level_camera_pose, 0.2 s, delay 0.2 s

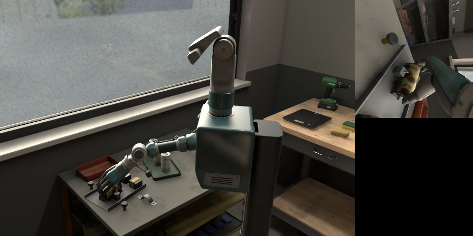R -296 932 1344, -41 85 33, -61 1 -79, 96, tips 15 -11 123, 21 104 125, 4 101 125, -12 98 121, -27 98 106. Base. Camera 1800, 0 39 92, 100 -1 0
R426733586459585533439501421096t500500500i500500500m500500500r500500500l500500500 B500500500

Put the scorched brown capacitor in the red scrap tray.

R426724586458585533439501421082t502539503i499481503m500485500r500499500
